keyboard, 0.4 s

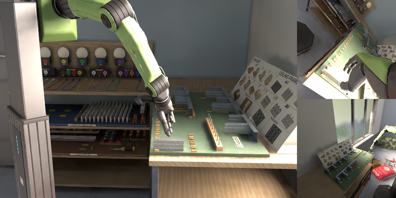R 79 486 1209, 28 94 -19, 7 18 98, 33, tips 15 23 124, 24 71 125, 6 71 125, -10 40 66. Base. Camera 579, 0 28 96, 100 0 0

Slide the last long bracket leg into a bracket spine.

> a9 f6 s5 k1
